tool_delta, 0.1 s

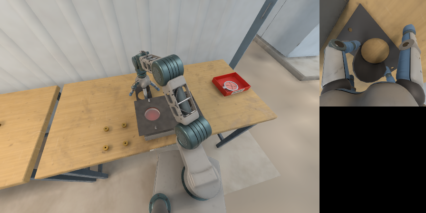R -115 651 582, 0 100 0, -24 0 97, 96, tips 0 -56 157, 106 0 152, 0 59 157, -107 0 151. Base. Head 7 55. Camera 685, 0 82 57, 100 0 0

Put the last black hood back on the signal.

R499499483500500500485t500528494i501500499m500457488r504500502 B500500500 E500500
